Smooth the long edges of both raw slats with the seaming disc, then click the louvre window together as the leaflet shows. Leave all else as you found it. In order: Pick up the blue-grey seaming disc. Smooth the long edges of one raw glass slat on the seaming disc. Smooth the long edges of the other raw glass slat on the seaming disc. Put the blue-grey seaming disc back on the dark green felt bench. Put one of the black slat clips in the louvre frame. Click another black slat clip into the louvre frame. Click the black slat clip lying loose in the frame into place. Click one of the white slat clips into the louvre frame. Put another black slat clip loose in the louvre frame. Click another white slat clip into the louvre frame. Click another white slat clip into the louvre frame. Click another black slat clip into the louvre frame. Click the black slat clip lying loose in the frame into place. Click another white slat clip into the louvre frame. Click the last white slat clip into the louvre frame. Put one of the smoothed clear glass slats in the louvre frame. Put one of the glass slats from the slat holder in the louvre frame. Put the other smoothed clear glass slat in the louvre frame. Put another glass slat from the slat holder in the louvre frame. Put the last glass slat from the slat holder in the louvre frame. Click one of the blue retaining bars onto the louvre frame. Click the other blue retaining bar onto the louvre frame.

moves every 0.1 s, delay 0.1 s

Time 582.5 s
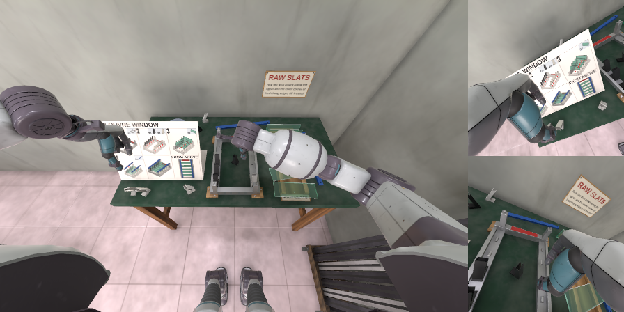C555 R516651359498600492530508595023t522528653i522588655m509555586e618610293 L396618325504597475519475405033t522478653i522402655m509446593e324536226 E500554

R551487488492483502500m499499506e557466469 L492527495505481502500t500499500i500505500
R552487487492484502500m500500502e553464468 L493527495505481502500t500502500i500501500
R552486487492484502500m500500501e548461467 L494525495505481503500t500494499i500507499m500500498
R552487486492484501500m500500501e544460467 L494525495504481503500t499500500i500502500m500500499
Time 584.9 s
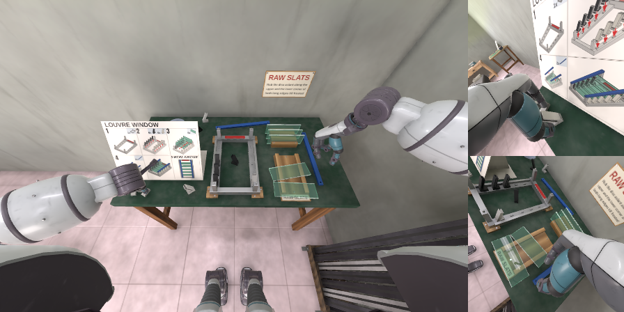C555 R589632339521590463456543579024t521527653i523588655m508554593e664563253 L388669320499600500591501459025t521473653i522411654m509446593e333583232 E500554

hold
hold
Lt500499500i500501500
Lt500496500i500504500
hold
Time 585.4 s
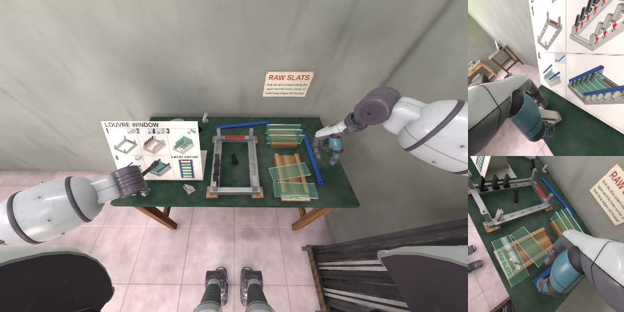C555 R589632339521590463456543579024t521527653i523588655m508554593e664563253 L388670320499600500591501459023t521472653i522412654m509446593e333583232 E500554

Lt500496500i500504500
Lt500497500i500504500
Lt500497500i501504500
Lt500497500i501504500
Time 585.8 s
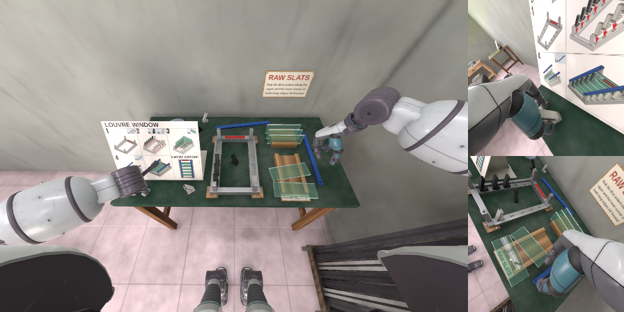C555 R589632339521590463456543579024t521527653i523588655m508554593e664563253 L388670320499600500591501459016t521468653i523417655m509446593e333583232 E500554

Lt500496500i501504500
Lt500496500i500504500
Lt500496500i500504500
Lt500496500i500504500
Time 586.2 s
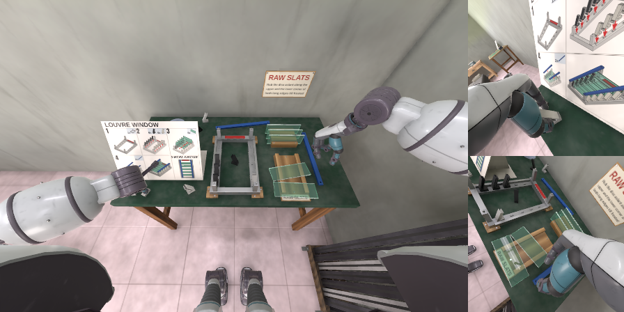C555 R589632339521590463456543579024t521527653i523588655m508554593e664563253 L388670320499600500591501459010t522464653i524421655m509446593e333583232 E500554

Li500504500
Li500503499
Lt501490497i502510497m500500497
Lt502482494i503517494m500501496
Lt502480493i503518493
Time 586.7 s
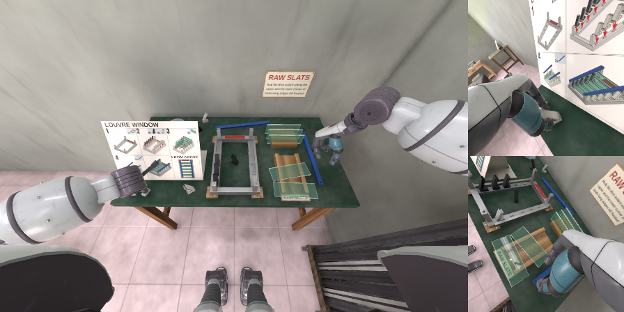C555 R589632339521590463456543579024t521527653i523588655m508554593e664563253 L388670320499600500591501459006t522461653i524424654m509446591e333583232 E500554

Li503520493m500500496
Lm500500496
Lm500500496
Lm500500496
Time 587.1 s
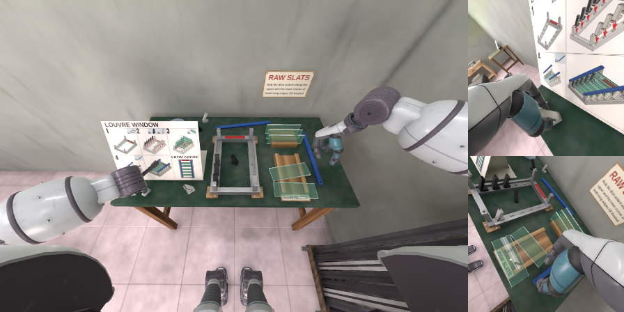C555 R589632339521590463456543579024t521527653i523588655m508554593e664563253 L388670320499600500591501459005t522460652i524424654m509446586e333583232 E500554

hold
Lm500500496
hold
Lm500499497
